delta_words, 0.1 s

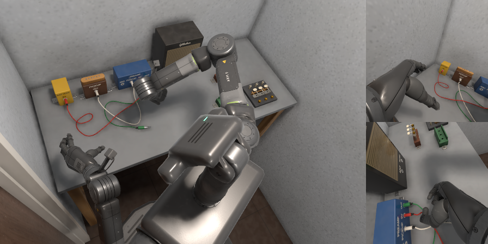R 16 956 743, -36 68 64, 89 45 2, 13, tips 17 27 106, 18 67 107, 6 44 74, -10 40 66, -21 39 59. L -198 877 420, -1 60 80, 96 23 -17, 96, tips 15 12 123, 21 -106 124, 4 -106 125, -13 -107 122, -28 -104 102. Base. Camera 1854, 14 85 52, 99 -16 0

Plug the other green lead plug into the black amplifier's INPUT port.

R left 5 down 4 near 26 tipaway 3 cw 15 tipright 5 open 1t500500501i500500501m500500500r500500500l500500500 L down 1 tipaway 0
